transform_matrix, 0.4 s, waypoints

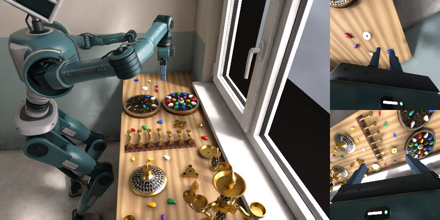R 498 -194 1042, 0 0 -100, 39 92 0, 110. L 487 344 834, 1 0 -100, -56 83 -1, 26. Base. Camera 158 -1090 1505, 30 76 -57, 93 -36 0
right matrix: -0.923 0.385 -0.004 0.498 0.385 0.923 -0.003 -0.194 0.003 -0.004 -1.000 1.042; gripper: 0.110
left matrix: -0.828 -0.560 0.008 0.487 -0.560 0.828 -0.004 0.344 -0.004 -0.008 -1.000 0.834; gripper: 0.026
base: 0.000 0.000 0.000

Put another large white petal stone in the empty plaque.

right matrix: -0.923 0.385 -0.005 0.498 0.385 0.923 -0.003 -0.194 0.003 -0.005 -1.000 0.963
left matrix: -0.828 -0.560 0.007 0.487 -0.560 0.828 -0.004 0.344 -0.004 -0.008 -1.000 0.755
